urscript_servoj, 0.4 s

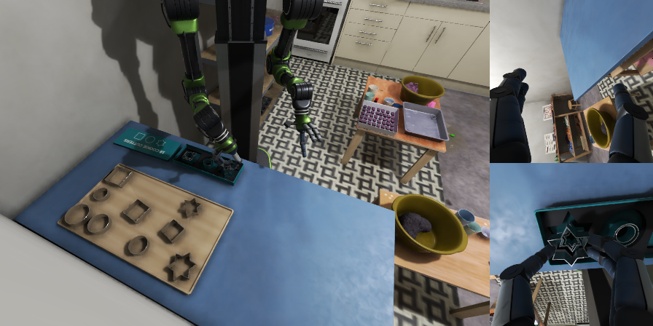R joints -15 -3 118 29 -87 136, 443 -67 865, 0 0 -100, -43 -90 0, 47, tips 0 -32 145, 12 32 147, -12 32 147. L joints 9 -35 140 0 -73 -1, 422 274 941, 94 14 -32, -31 -5 -95, 126, tips 0 75 145, 12 -74 147, -12 -74 147. Torso joints 614. Base. Camera 1058 -22 1612, -64 3 -77, 3 100 1
servoj([-0.2616, -0.0548, 2.0572, 0.5143, -1.5103, 2.3809]) # right
rq_move(160) # right
set_thumb([0.000, -0.032, 0.145]) # right
set_index([0.012, 0.032, 0.147]) # right
set_middle([-0.012, 0.032, 0.147]) # right
servoj([0.1615, -0.6129, 2.4439, 0.0069, -1.2803, -0.0129]) # left
rq_move(0) # left
set_thumb([0.000, 0.075, 0.145]) # left
set_index([0.012, -0.074, 0.147]) # left
set_middle([-0.012, -0.074, 0.147]) # left
set_torso([0.614])
set_base([0.000, 0.000, 0.0000])

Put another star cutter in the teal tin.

servoj([-0.2579, -0.0727, 2.0239, 0.5180, -1.4672, 2.3525]) # right
rq_move(190) # right
set_thumb([0.000, -0.026, 0.144]) # right
set_index([0.012, 0.026, 0.146]) # right
set_middle([-0.012, 0.027, 0.146]) # right
set_base([0.000, 0.000, -0.0001])
